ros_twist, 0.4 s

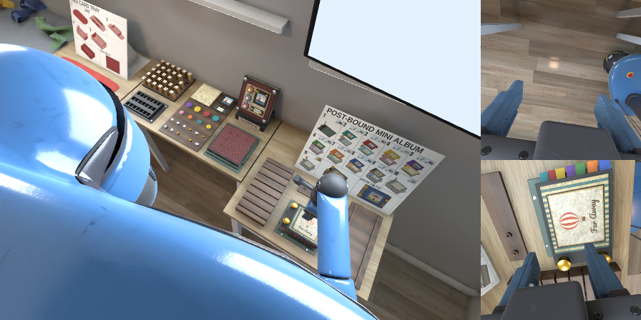R 418 -46 133, 4 0 -100, -100 -2 -4, 60. L 258 698 200, 0 0 -100, 0 -100 0, 94. Base. Camera 85 35 938, 40 25 -88, 54 -84 0

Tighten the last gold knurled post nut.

right_twist: {linear: {x: -0.016, y: -0.221, z: 0.064}, angular: {x: 0.00, y: -0.16, z: 0.00}}
right_gripper: {position: 0.060}
left_twist: {linear: {x: 0.000, y: 0.000, z: 0.000}, angular: {x: 0.00, y: 0.00, z: 0.00}}
left_gripper: {position: 0.094}
cmd_vel: {linear: {x: 0.000, y: 0.000}, angular: {z: 0.000}}
